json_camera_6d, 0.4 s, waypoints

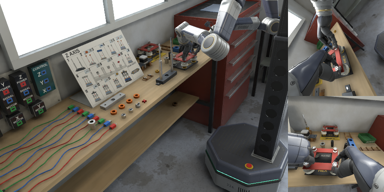R 315 -276 1612, -38 90 21, -53 -40 75, 4, tips 14 34 124, 16 61 126, 7 44 66, -9 40 58, -21 41 53. L 244 -232 1546, -13 78 61, -47 49 -74, 4, tips 16 -34 124, 16 -61 125, 6 -44 66, -9 -40 58, -21 -41 53. Base. Camera 698, -8 -85 -51
{"right": {"position": [0.315, -0.276, 1.612], "rotation": [-0.759, -0.174, -0.628, -0.527, -0.403, 0.748], "gripper": 0.004, "thumb": [0.014, 0.034, 0.124], "index": [0.016, 0.061, 0.126], "middle": [0.007, 0.044, 0.066], "ring": [-0.009, 0.040, 0.058], "little": [-0.021, 0.041, 0.053]}, "left": {"position": [0.244, -0.232, 1.546], "rotation": [0.872, 0.383, -0.304, -0.471, 0.488, -0.735], "gripper": 0.004, "thumb": [0.016, -0.034, 0.124], "index": [0.016, -0.061, 0.125], "middle": [0.006, -0.044, 0.066], "ring": [-0.009, -0.040, 0.058], "little": [-0.021, -0.041, 0.053]}, "base": [0.000, 0.000, 0.000]}

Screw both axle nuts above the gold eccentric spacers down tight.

{"right": {"position": [0.314, -0.277, 1.611], "rotation": [-0.737, -0.157, -0.657, -0.567, -0.386, 0.728], "gripper": 0.000, "thumb": [0.015, 0.039, 0.123], "index": [0.017, 0.055, 0.124], "middle": [0.007, 0.045, 0.064], "ring": [-0.010, 0.041, 0.057], "little": [-0.021, 0.041, 0.051]}, "left": {"position": [0.244, -0.232, 1.546], "rotation": [0.893, 0.360, -0.271, -0.429, 0.497, -0.754], "gripper": 0.000, "thumb": [0.015, -0.039, 0.123], "index": [0.017, -0.055, 0.124], "middle": [0.006, -0.044, 0.064], "ring": [-0.009, -0.041, 0.057], "little": [-0.021, -0.041, 0.052]}, "base": [0.000, 0.000, 0.000]}
